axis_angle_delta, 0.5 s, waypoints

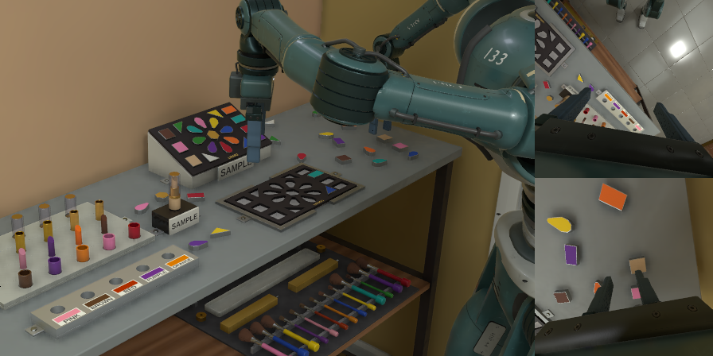R 215 -698 886, 1 1 -100, -74 -67 -2, 40. L 481 17 1125, 0 0 -100, 0 100 0, 110. Base. Camera 400 1348 1672, 4 -91 -42, -100 -6 3

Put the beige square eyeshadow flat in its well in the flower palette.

right position: -1.7 -2.5 -1.2; rotation: -0.25 -0.06 -0.97 1.9
left position: 0.0 0.0 0.0
base: 0.0 0.0 0.0
